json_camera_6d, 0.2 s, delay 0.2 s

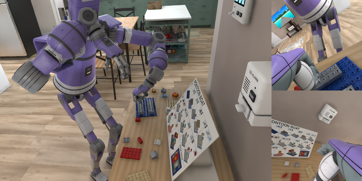R -77 -80 793, 7 85 52, 79 27 -55, 96, tips 15 -12 123, 21 106 124, 4 106 125, -13 107 122. L 27 72 1227, 8 85 52, 100 -8 -2, 0, tips 22 -46 81, 17 -50 125, 6 -43 75, -10 -40 67. Base. Camera 761, -7 -85 -52
{"right": {"position": [-0.077, -0.080, 0.793], "rotation": [0.612, -0.452, 0.648, 0.787, 0.274, -0.552], "gripper": 0.096, "thumb": [0.015, -0.012, 0.123], "index": [0.021, 0.106, 0.124], "middle": [0.004, 0.106, 0.125], "ring": [-0.013, 0.107, 0.122]}, "left": {"position": [0.027, 0.072, 1.227], "rotation": [-0.025, -0.521, 0.853, 0.996, -0.083, -0.022], "gripper": 0.000, "thumb": [0.022, -0.046, 0.081], "index": [0.017, -0.050, 0.125], "middle": [0.006, -0.043, 0.075], "ring": [-0.010, -0.040, 0.067]}, "base": [0.000, 0.000, 0.000]}

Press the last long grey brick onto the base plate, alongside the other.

{"right": {"position": [-0.077, -0.080, 0.793], "rotation": [0.612, -0.452, 0.648, 0.787, 0.274, -0.552], "gripper": 0.096, "thumb": [0.015, -0.012, 0.123], "index": [0.021, 0.106, 0.124], "middle": [0.004, 0.106, 0.125], "ring": [-0.013, 0.107, 0.122]}, "left": {"position": [0.031, 0.088, 1.235], "rotation": [-0.025, -0.522, 0.853, 0.997, -0.074, -0.016], "gripper": 0.000, "thumb": [0.021, -0.044, 0.080], "index": [0.017, -0.047, 0.125], "middle": [0.006, -0.043, 0.074], "ring": [-0.010, -0.040, 0.066]}, "base": [0.000, 0.000, 0.000]}
